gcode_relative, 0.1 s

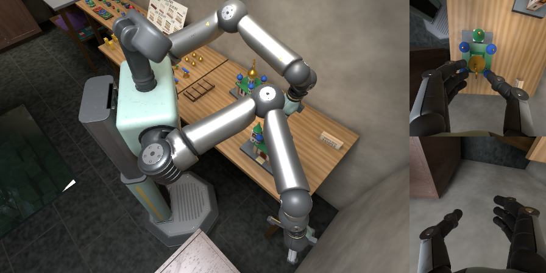R 467 -491 1003, 25 -23 -94, 67 74 0, 59, tips 0 -39 145, 23 38 146, 0 38 147, -23 38 147. L 549 -15 1094, -8 12 -99, 83 55 -1, 34, tips 0 26 145, 23 -28 147, 0 -25 146, -23 -28 147. Base. Camera 177 -573 1865, 5 56 -82, 99 -16 -5

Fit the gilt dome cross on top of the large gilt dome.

T1 G91 G1 X0.0 Y0.0 Z0.0 A0.0 B0.0 C0.0 S59.5
T2 G91 G1 X-0.6 Y18.7 Z8.9 A0.0 B0.0 C0.0 S53.9
T2 M100 (thumb) 0.0 1.8 0.0
T2 M100 (index) 0.0 -1.1 0.1
T2 M100 (middle) 0.0 -1.8 0.1
T2 M100 (ring) 0.0 -1.1 0.1
